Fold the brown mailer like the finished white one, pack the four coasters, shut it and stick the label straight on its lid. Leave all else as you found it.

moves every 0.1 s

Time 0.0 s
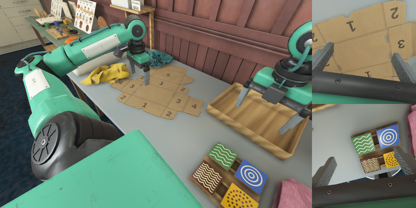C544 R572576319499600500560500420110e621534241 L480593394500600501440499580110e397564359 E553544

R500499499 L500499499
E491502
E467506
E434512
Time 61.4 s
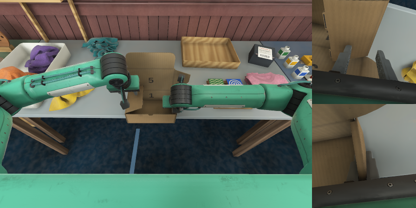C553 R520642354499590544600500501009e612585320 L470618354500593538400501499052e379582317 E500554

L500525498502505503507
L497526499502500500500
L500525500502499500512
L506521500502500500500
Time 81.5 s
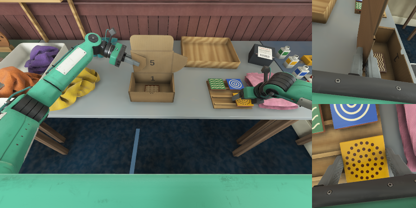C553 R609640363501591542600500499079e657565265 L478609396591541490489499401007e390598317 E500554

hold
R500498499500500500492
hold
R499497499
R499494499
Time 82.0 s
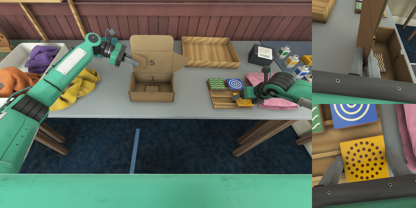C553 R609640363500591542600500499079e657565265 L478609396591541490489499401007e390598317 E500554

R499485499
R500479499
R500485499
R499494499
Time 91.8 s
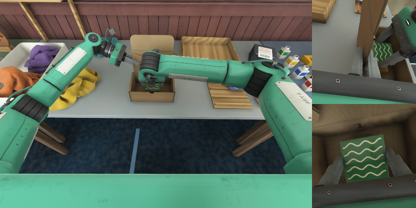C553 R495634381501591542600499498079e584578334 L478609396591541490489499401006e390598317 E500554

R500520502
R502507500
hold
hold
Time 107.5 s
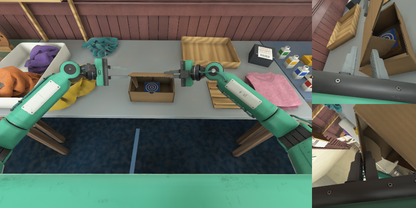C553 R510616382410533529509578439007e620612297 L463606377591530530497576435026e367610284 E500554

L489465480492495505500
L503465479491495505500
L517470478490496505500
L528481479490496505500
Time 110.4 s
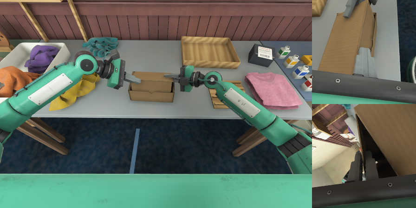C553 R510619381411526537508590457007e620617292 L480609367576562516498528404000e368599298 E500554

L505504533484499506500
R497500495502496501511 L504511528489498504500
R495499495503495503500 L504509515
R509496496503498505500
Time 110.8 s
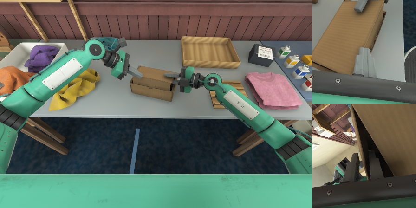C553 R511619380410520538504592460018e619619289 L481611375573568508499514401000e377596308 E500554

R528492489502500505500 L500502499
R541491483500500504500 L500506497498500501500
R544492483 L501513494494500503500
R533494488500500501500e524486482 L501514493494500503500
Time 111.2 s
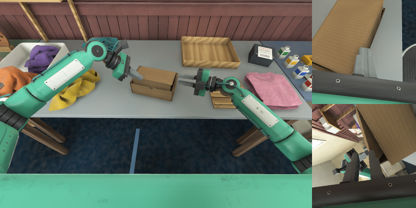C553 R527616374409516539500592461018e627619278 L481615374571570505499508400000e377597309 E500554

R514498494e521476499 L501507496
Re517473510
Re515473512
Re512474512
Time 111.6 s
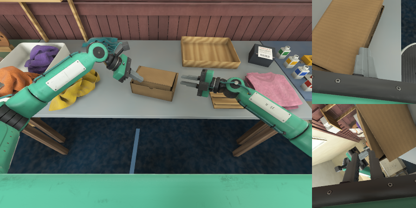C553 R529616374409516539499592461018e636608279 L482616374571570504498507400000e378597309 E500554

Re510475512
Re508477511
Re507478511
R500499499500500500512e505480510 L500500499
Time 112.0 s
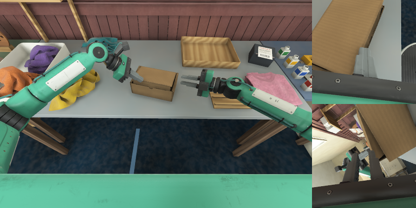C553 R529616374409516539499592461019e640597284 L482616374571570504498507400000e377597309 E500554

R517499505500505498500e510482499 L500506497497500501500
R541498514499513495500 L500515495493500501500
R555497518498517494500 L500519495494500500500
R557497519499518494500 L500519496
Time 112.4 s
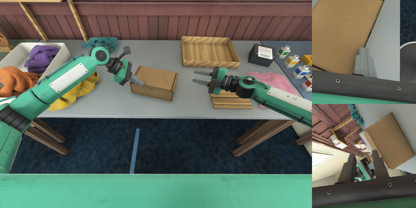C553 R548615380420522556498591460030e647586279 L481622372570571499498500400000e378599308 E500554

R557497519499518494500 L500513497
R557498519498518494500
R556499519498518495500 L499499500e500495503
R554498518499517495500 L498487502
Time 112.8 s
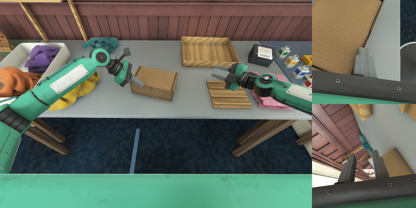C553 R573615388440530574494591459030e653573273 L481622373571571499498500400000e378599308 E500554

R553498517499517494500 L493479507
R554498517499517494500e503463504 L486481511
R557500518499518494500e501469505 L480486514
R558503519498519493500e499476508 L479487516
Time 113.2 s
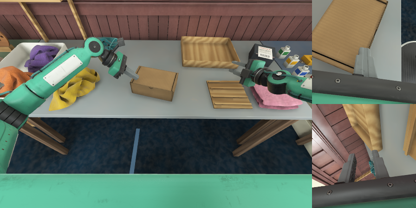C553 R598615396465535587491591460030e655558273 L475615378570571499498500400000e377595310 E500554

R558504520498519493500e497480510 L482490513e500494503
R558506520498518494500 L491495506e500496502
R557505519499518494500 L497498501e501499501
R557505519499519494500
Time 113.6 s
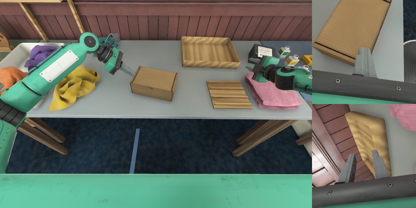C553 R625618405494539592488591460030e654552276 L472613381570571499498500400000e376593310 E500554

R557505519498519493500
R556506519498519493500
R552509522498520494500
R543517527498519494500
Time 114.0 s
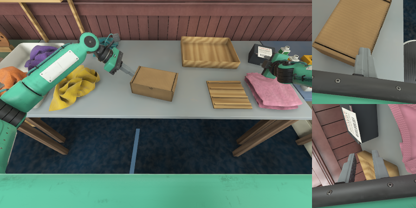C553 R650621415524541588485591462030e649548286 L472613381570571499498500400000e376594310 E500554

R528517525499515495500
R511509512
R500502501500502499500
hold
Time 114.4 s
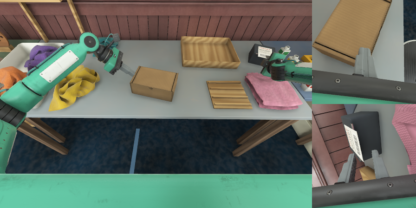C553 R655625419534540585485592463030e644550295 L472613381570571499498500400000e376593310 E500554

hold
hold
hold
R499499501 L498500499
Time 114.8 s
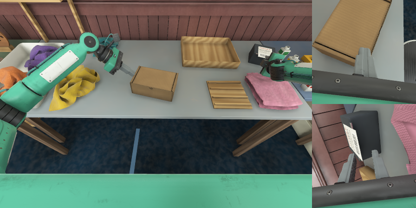C553 R655625419534540585485591463030e644550296 L472613381570571499498500400000e376593310 E500554

hold
R498499500
R498499499
hold
R500498499
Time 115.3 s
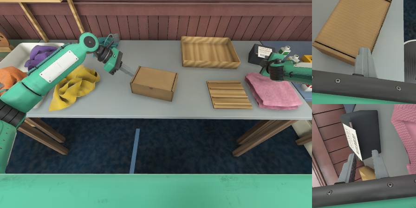C553 R655626420534540585485591463030e643551296 L471613381570571499498500400000e376594310 E500554

R505499508
R511501519
R511501521500501500500
R507500516500501500470
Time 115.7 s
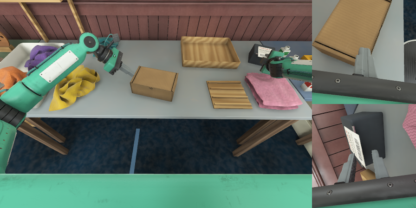C553 R659627426535541585484591463030e639553302 L471614381570571499498500400000e376594310 E500554

R503498509500500500500
R502498502
hold
hold
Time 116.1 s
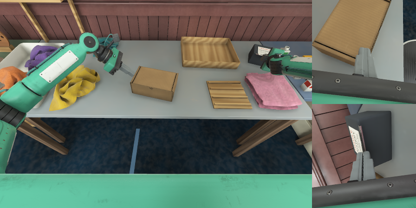C553 R660625430535539585485592464001e638553304 L471613381571571499498500400000e377594310 E500554

R499506498
R499504497
R498500495
R497494492
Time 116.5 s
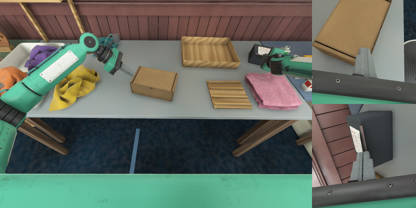C553 R660624429535539585485592464000e638553303 L471614381570571499498500400000e376594310 E500554

R496480491
R497463492
R499470497
R500488500
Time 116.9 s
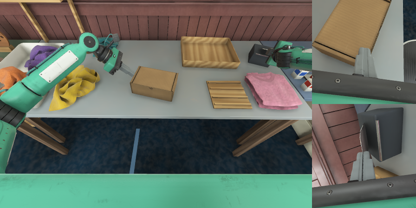C553 R659614427535540585484592463000e640544300 L471613381570571499498500400000e376594310 E500554

hold
hold
hold
R499498498
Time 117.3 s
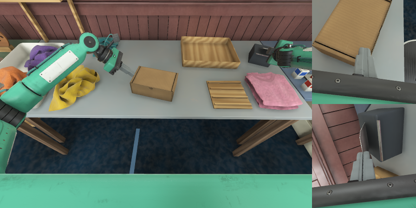C553 R659614427535541585484591462000e640543300 L471613381570571499498500400000e376594310 E500554

R499498498
R499497497
hold
hold
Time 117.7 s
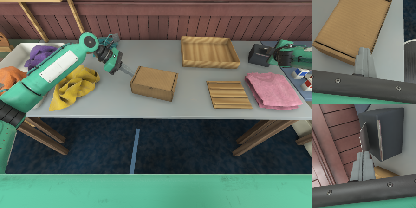C553 R659613427535541585484591462000e640543299 L471613381570571499498500400000e376594310 E500554

hold
R485482490501498500500
R468468480501495500500
R456474473502487501500
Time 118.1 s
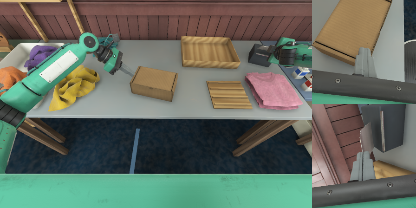C553 R652607423531540586485592463000e643538294 L471614381570571499498500400000e376594309 E500554

R448489470504480502500
R445497470505477502500
R443499471504476502500
R440500473504478502500
